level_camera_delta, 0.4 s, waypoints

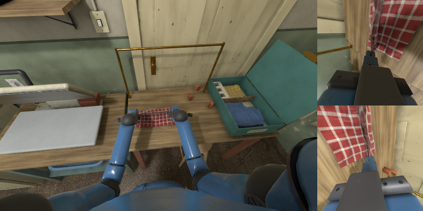R 100 744 511, -10 75 66, -12 -66 74, 2. L -161 742 487, -1 74 67, 1 67 -74, 2. Base. Head -6 53. Camera 829, 0 79 61, 100 0 0

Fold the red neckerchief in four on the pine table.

R504525475506501501498 L503525475506499500498 B500500500
